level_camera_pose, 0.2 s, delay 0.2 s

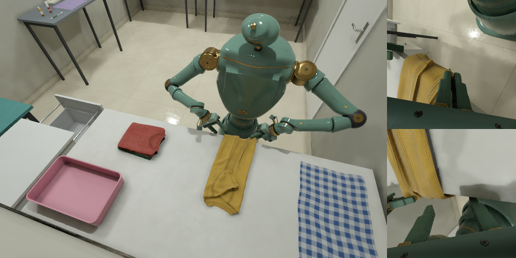R 128 946 742, 65 73 -21, -70 68 23, 60. L 322 959 697, -63 75 21, 71 67 -23, 4. Base. Camera 964, -3 78 63, 100 3 0
R532736435565573479430568523060 L581740424437575521571567477004 B500500500

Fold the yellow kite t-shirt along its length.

L581739426437575521571566477000
